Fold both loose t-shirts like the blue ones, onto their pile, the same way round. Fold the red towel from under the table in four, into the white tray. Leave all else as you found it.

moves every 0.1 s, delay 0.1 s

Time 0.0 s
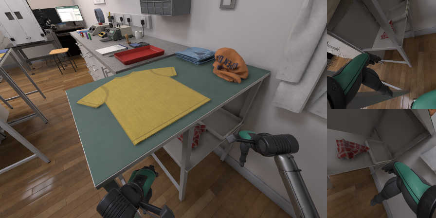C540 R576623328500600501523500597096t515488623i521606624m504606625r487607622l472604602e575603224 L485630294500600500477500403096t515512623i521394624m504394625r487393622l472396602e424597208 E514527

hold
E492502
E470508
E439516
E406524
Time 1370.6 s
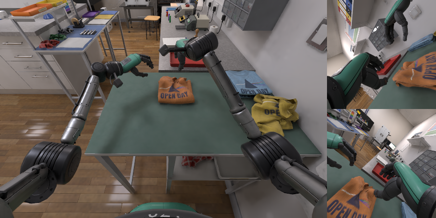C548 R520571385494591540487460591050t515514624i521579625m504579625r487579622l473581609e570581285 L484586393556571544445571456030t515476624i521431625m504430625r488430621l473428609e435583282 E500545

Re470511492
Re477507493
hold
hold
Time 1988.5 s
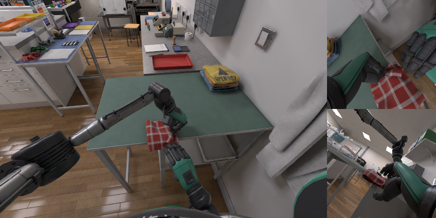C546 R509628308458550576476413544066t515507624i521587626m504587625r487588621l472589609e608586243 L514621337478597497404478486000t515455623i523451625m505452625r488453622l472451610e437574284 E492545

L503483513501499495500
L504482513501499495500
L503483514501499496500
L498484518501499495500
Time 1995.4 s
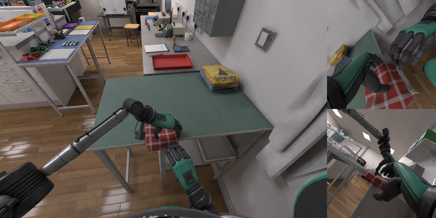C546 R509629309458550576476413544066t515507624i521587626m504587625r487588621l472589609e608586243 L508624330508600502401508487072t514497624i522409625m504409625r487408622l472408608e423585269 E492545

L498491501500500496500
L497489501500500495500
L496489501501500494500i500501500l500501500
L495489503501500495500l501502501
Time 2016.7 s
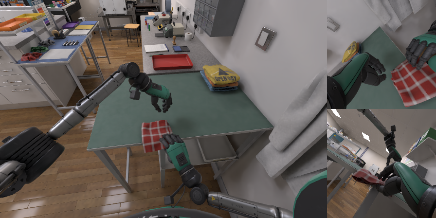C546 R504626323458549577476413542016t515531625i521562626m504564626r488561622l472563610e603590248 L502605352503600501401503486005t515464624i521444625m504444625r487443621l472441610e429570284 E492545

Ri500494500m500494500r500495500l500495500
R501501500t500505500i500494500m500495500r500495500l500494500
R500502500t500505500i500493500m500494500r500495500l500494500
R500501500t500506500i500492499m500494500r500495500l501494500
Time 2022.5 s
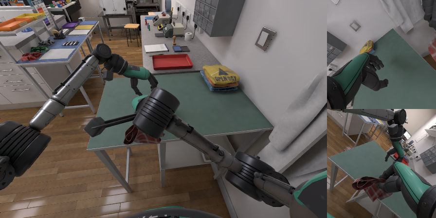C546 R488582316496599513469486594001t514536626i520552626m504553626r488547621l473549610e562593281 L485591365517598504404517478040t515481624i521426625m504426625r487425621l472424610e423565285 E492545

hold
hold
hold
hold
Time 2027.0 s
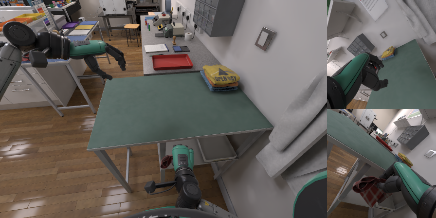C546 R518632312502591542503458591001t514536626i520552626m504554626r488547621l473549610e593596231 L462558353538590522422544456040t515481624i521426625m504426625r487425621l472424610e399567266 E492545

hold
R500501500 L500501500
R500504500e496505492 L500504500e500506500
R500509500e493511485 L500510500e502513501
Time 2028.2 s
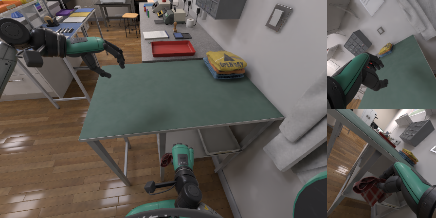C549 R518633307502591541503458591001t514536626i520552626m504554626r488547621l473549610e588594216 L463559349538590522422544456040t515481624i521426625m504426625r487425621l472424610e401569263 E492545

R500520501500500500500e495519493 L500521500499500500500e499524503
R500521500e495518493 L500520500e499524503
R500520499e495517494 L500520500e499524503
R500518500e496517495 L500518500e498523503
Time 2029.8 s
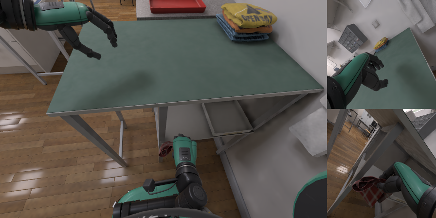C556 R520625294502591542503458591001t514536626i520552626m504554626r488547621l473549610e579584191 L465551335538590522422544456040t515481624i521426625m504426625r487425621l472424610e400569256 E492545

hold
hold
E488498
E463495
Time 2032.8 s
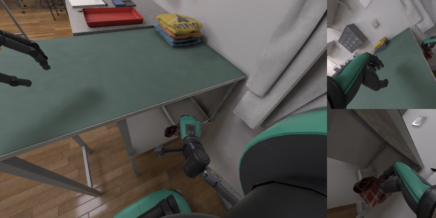C552 R534619325503587550507450586001t514536626i520552626m504554626r488547621l473549610e594583221 L432553315528590533441544432040t515481624i521426625m504426625r487425621l472424610e398570218 E472542

hold
hold
hold
hold
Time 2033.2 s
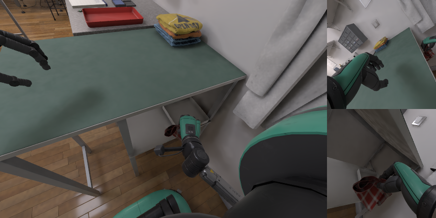C552 R534619325504587550507450586001t514536626i520552626m504554626r488547621l473549610e594583221 L432553315529590533441544432040t515481624i521426625m504426625r487425621l472424610e398570218 E472542

hold
R500499500
hold
hold
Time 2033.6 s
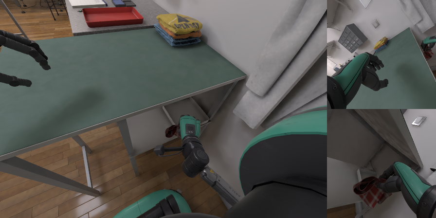C552 R534619325504587550507450586001t514536626i520552626m504554626r488547621l473549610e594583221 L432553315529590533441544432040t515481624i521426625m504426625r487425621l472424610e398570218 E472542

hold
hold
hold
hold
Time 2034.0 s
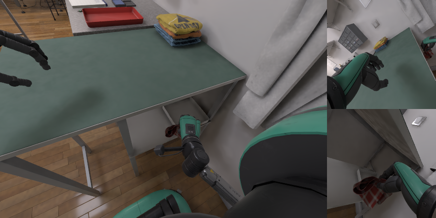C552 R534619325504587550507450586001t514536626i520552626m504554626r488547621l473549610e594583221 L432553315529590533441544432040t515481624i521426625m504426625r487425621l472424610e398570218 E472542

hold
R504500507500501500500
R509499514501503500500
R511499516501504500500
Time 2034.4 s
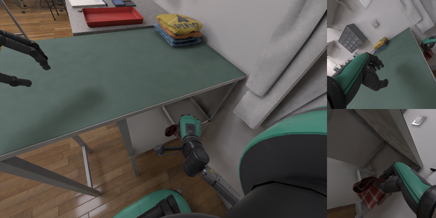C552 R535619326504587550508450586001t514536626i520552626m504554626r488547621l473549610e594584222 L432553315529590533441544432040t515481624i521426625m504426625r487425621l472424610e398570218 E472542

R511499516501504500500
R510499516501504500500
R510499516501504500500
R509500515500504500500
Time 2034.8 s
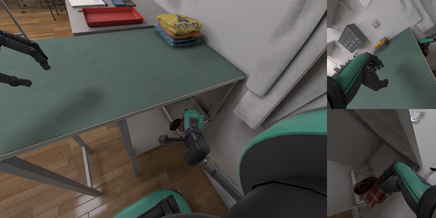C552 R540618334508586551513449585001t514536626i520552626m504554626r488547621l473549610e591587226 L432553315528590533441544432040t515481624i521426625m504426625r487425621l472424610e398570218 E472542

R507500514499503500500
R506501513499503500500e499506512
R507501514500503500500
R507501514500503500500
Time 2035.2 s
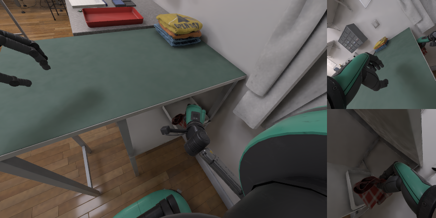C552 R543619340510586550517450585001t514536626i520552626m504554626r488547621l473549610e591589229 L432553315529590533441544432040t515481624i521426625m504426625r487425621l472424610e398570218 E472542

R506501513499503500500
R505505511
R503509509499501501500
R502511509498500501500
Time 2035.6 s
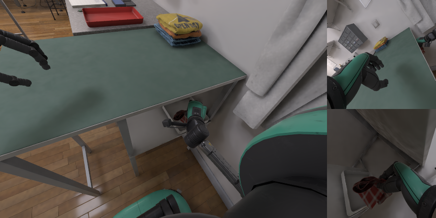C552 R546620345512587548520450584001t514536626i520552626m504554626r488547621l473549610e589592234 L432552315528590533441544432040t515481624i521426625m504426625r487425621l472424610e398570218 E472542

R502511509
R502511509499500500500
R502511509498500500500
R503511509498500501500
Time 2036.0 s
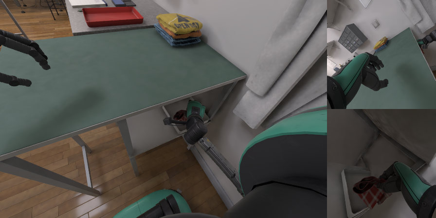C552 R547626350511588546521453586001t514536626i520552626m504554626r488547621l473549610e588593238 L432552315528590533441544432040t515481624i521426625m504426625r487425621l472424610e398570218 E472542

R503511510497500501500
R503511510497500501500
R503510510497500500500e501501513
R503510510497500500500
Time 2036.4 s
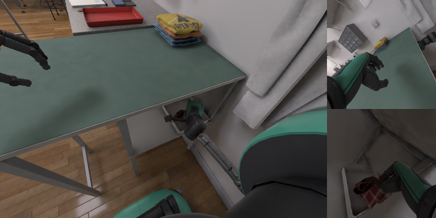C552 R548630354510590543521456587001t514536626i520552626m504554626r488547621l473549610e587594241 L432552315528590533441544432040t515481624i521426625m504426625r487425621l472424610e398570218 E472542

R502510510496500501500
R503511510496500501500
R503510509497500501500
R502506505
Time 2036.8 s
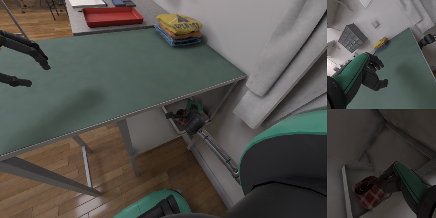C552 R549636359509592537522462590001t514536626i520552626m504554626r488547621l473549610e587595247 L432553315528590533441544432040t515481624i521426625m504426625r487425621l472424610e398570218 E472542

hold
hold
hold
hold
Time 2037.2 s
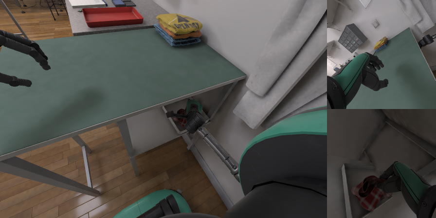C552 R549637359508593536522463590001t514536626i520552626m504553626r488547621l473549610e587595248 L432553315529590533441544432040t515481624i521426625m504426625r487425621l472424610e398570218 E472542

hold
hold
hold
hold
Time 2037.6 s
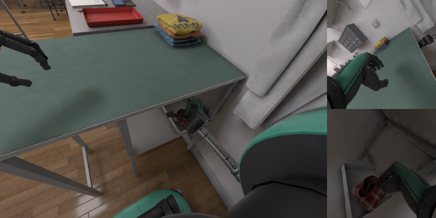C552 R549637359508593537522463590001t514536626i520552626m504553626r488547621l473549610e587595248 L432553315529590533441544432040t515481624i521426625m504426625r487425621l472424610e398570218 E472542

hold
R498493496
R497487493501500500500
R497485491502499500500
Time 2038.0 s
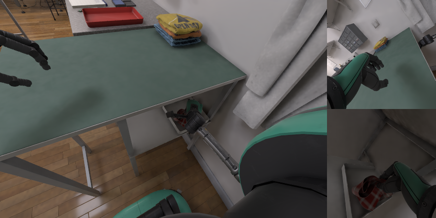C552 R549635358508593537522462590001t514536626i520552626m504553626r488547621l473549610e588595246 L432553315529590533441544432040t515481624i521426625m504426625r487425621l472424610e398570218 E472542

R498485491
R498484491501499499500
R498484491e506496495
R499486490502499500500e507495494
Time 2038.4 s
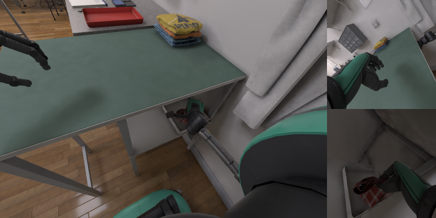C552 R548629355508592539520460590001t514536626i520552626m504553626r488547621l473549610e589594244 L432553315529590533441544432040t515481624i521426625m504426625r487425621l472424610e398570218 E472542

R500487490502499500500
R501487489501499500500
R502486489501498499500
R502486489502498499500
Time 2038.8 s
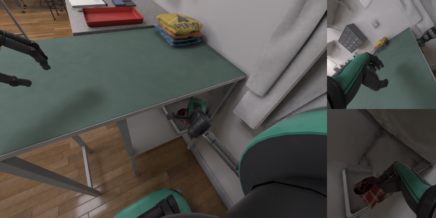C552 R548623350508591541519458589001t514536626i520552626m504554626r488547621l473549610e592592240 L432553315529590533441544432040t515481624i521426625m504426625r487425621l472424610e398570218 E472542

R502488488
R504493484500499500500
R508498479499498500500
R510500477499497501500e515481478
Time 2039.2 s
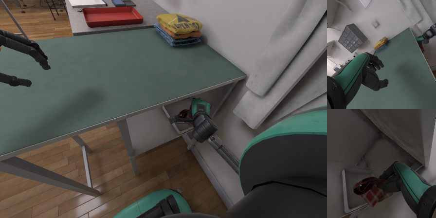C552 R550618343508590542516457589001t514536626i520552626m504554626r488547621l473549610e596587232 L432553315529590533441544432040t515481624i521426625m504426625r487425621l472424610e398570218 E472542

R509500476498497501500e514479478
R509500476498498500500e511479478
R509501478499498500500e509480479
R506506486498499500500
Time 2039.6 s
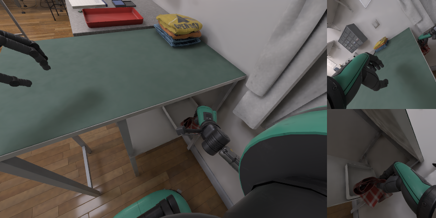C552 R553619334506591541513459590001t514536626i520552626m504554626r488547621l473549610e600580225 L432553315528590533441544432040t515481624i521426625m504426625r487425621l472424610e398570218 E472542

R503511494497500500500
R501513498
R501512499498500501500
R501507499
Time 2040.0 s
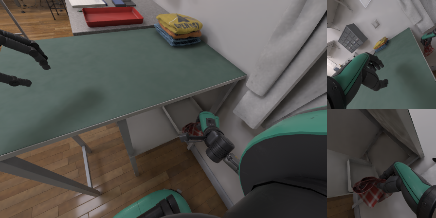C552 R555622330505592538512461591001t514536626i520552626m504554626r488547621l473549610e601577221 L432553315529590533441544432040t515481624i521426625m504426625r487425621l472424610e398570218 E472542

hold
hold
hold
hold
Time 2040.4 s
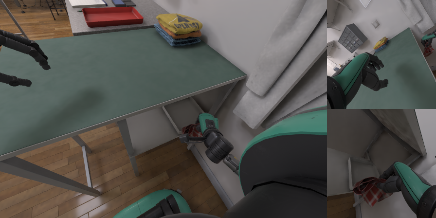C552 R555624330505593537513463592001t514536626i520552626m504553626r488547621l473549610e601577221 L432552315528590533441544432040t515481624i521426625m504426625r487425621l472424610e398570218 E472542

hold
hold
hold
hold
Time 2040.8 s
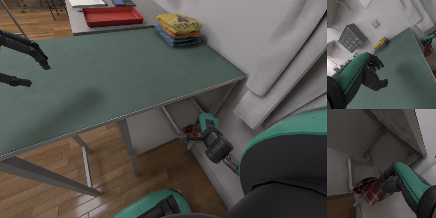C552 R555624330505593537513463592001t514536626i520552626m504553626r488547621l473549610e601577221 L432553315528590533441544432040t515481624i521426625m504426625r487425621l472424610e398570218 E472542

hold
hold
hold
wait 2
R499501508
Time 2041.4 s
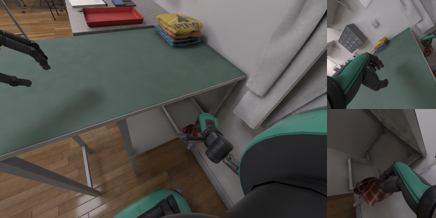C552 R555624330505593537513463592001t514536626i520552626m504553626r488547621l473549610e601577221 L432553315528590533441544432040t515481624i521426625m504426625r487425621l472424610e398570218 E472542

R498502516
R498503519
R498503518
R498502518e500508520
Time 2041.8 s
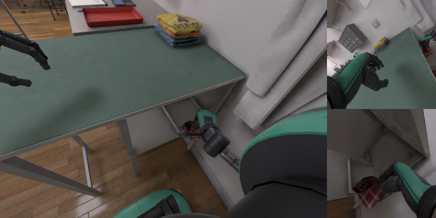C552 R554625335504593537513463592001t514536626i520552626m504553626r488547621l473549610e601581226 L432553315528590533441544432040t515481624i521426625m504426625r487425621l472424610e398570218 E472542

R498502518
R498503518
R499504518499501500500
R499504518
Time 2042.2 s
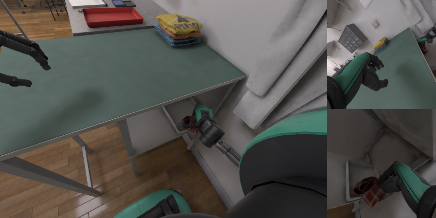C552 R553627344504593537513463592001t514536626i520552626m504553626r488547621l473549610e600584235 L432553315528590533441544432040t515481624i521426625m504426625r487425621l472424610e398570218 E472542

R499504517
R499504517
R499504518
R498504518499501500500e497505519
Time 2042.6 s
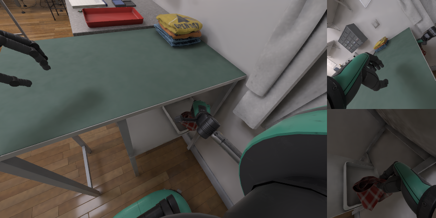C552 R553629352505593536513464592001t514536626i520552626m504553626r488547621l473549610e598588244 L432553315528590533441544432040t515481624i521426625m504426625r487425621l472424610e398570218 E472542

R499504518
R500506518499501500500
R500508518498501500500
R500509518498502501500
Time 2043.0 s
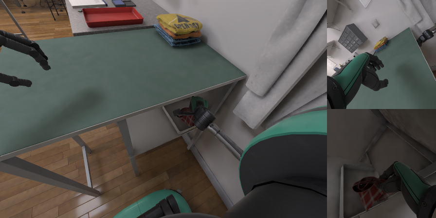C552 R553631359505594535514465593001t514536626i520552626m504553626r488547621l473549610e596590250 L432553315528590533441544432040t515481624i521426625m504426625r487425621l472424610e398570218 E472542

R501509518498502501500
R501509518498501500500
R501508517498501500500
R500505510
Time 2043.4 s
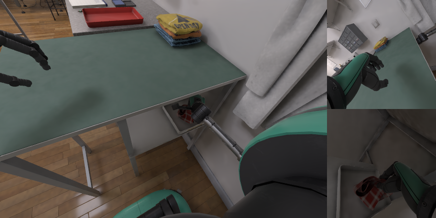C552 R553635367505595531517468593001t514536626i520552626m504553626r488547621l473549610e593592257 L432553315528590533441544432040t515481624i521426625m504426625r487425621l472424610e398570218 E472542

hold
R500499500
hold
hold
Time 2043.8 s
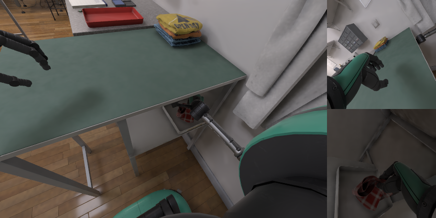C552 R553637370505595530517469594001t514536626i520552626m504553626r488547621l473549610e592593260 L432553315528590533441544432040t515481624i521426625m504426625r487425621l472424610e398570218 E472542

hold
hold
hold
hold
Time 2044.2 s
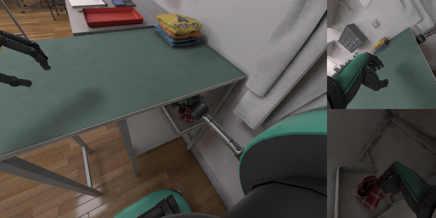C552 R553637370505595530517469594001t514536626i520552626m504553626r488547621l473549610e592593260 L432553315529590533441544432040t515481624i521426625m504426625r487425621l472424610e398570218 E472542

hold
hold
hold
hold
